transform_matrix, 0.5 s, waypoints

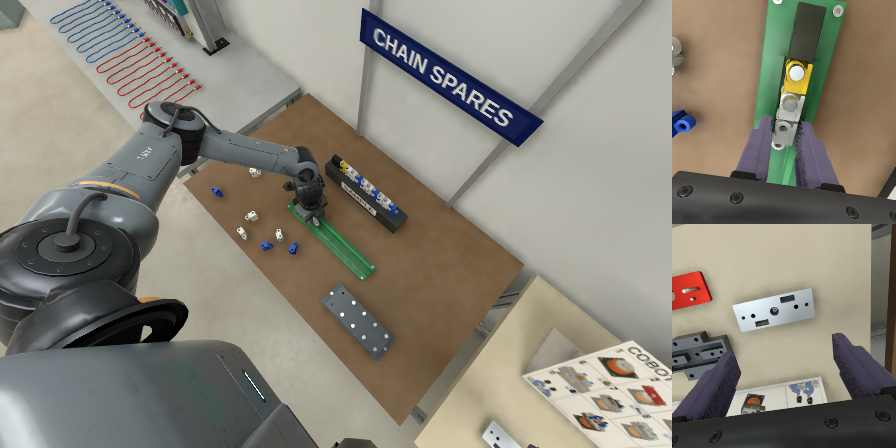R 340 -486 187, 0 0 -100, 0 100 0, 94. L 391 359 49, 0 0 -100, 100 2 0, 26. Base. Head 47 69. Camera 198 41 921, 25 27 -93, 73 -68 0
right matrix: -1.000 0.000 0.000 0.340 0.000 1.000 0.000 -0.486 0.000 0.000 -1.000 0.187; gripper: 0.094
left matrix: -0.021 1.000 -0.004 0.391 1.000 0.021 -0.004 0.359 -0.004 -0.004 -1.000 0.049; gripper: 0.026
base: 0.000 0.000 0.000
head: 0.818 1.199

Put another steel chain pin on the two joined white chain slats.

right matrix: -1.000 0.000 0.000 0.340 0.000 1.000 0.000 -0.486 0.000 0.000 -1.000 0.186
left matrix: -0.022 1.000 -0.004 0.391 1.000 0.022 -0.002 0.359 -0.002 -0.004 -1.000 0.062; gripper: 0.030
